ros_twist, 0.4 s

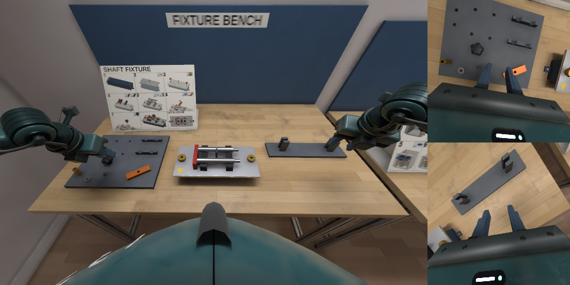R 431 -398 153, 37 -17 -91, -40 -92 1, 38. L 425 354 113, 43 -3 -90, -3 -100 1, 30. Base. Head 0 46. Camera 110 0 491, 70 0 -72, 0 -100 0

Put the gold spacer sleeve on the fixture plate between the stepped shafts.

right_twist: {linear: {x: 0.000, y: 0.000, z: 0.000}, angular: {x: 0.00, y: 0.00, z: 0.00}}
right_gripper: {position: 0.038}
left_twist: {linear: {x: -0.009, y: 0.200, z: -0.003}, angular: {x: 0.01, y: 0.00, z: 0.90}}
left_gripper: {position: 0.030}
cmd_vel: {linear: {x: 0.000, y: 0.000}, angular: {z: 0.000}}
head: {pan: 0.00, tilt: 0.00}
